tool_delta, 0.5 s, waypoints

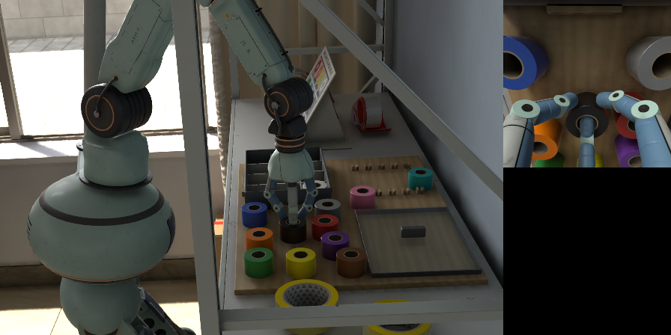R 50 685 1361, 0 100 0, 87 0 -50, 26, tips 0 -21 146, 19 10 147, -18 10 147. Base. Camera 736, -2 39 92, 100 5 0

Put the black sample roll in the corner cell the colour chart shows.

R500500500500500500477t500507501i493496500m508496500 B500500500
